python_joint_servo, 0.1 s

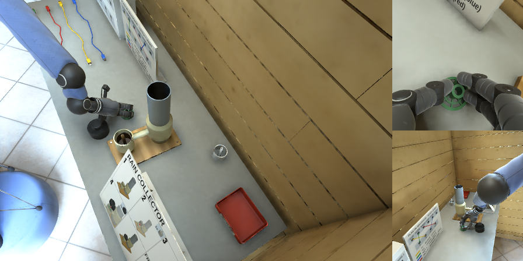R joints 76 -17 127 112 31 -63 -82, 643 -528 37, 61 -18 -77, 7 -96 28, 10, tips 0 -18 176, 15 8 177, -15 19 178. Torso joints 883. Base. Camera 178 -982 971, 49 12 -87, 43 -89 12
arm.servo_j([1.330, -0.303, 2.221, 1.949, 0.546, -1.108, -1.438])
arm.gripper.move(0.010)
arm.move_thumb(0.000, -0.018, 0.176)
arm.move_index(0.015, 0.008, 0.177)
arm.move_middle(-0.015, 0.019, 0.178)
torso.move(0.883)
base.move(0.000, 0.000, 0.000)

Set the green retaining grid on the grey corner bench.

arm.servo_j([1.329, -0.302, 2.221, 1.948, 0.545, -1.108, -1.437])
arm.gripper.move(0.000)
arm.move_thumb(0.000, -0.016, 0.176)
arm.move_middle(-0.015, 0.016, 0.177)
